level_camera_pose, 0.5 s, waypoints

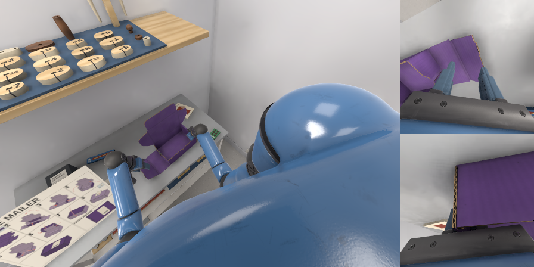R -75 805 505, -35 85 40, -70 5 -71, 15. L -322 738 243, 12 98 17, -97 15 -20, 48. Base. Head -34 57. Camera 1675, 0 84 54, 100 0 0
R481701376465585540430505429015 L420685311512598517403515480048 B500500500 E500500

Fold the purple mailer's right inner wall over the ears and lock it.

R483702376465585541430505429012 L407691301509595529431527433040
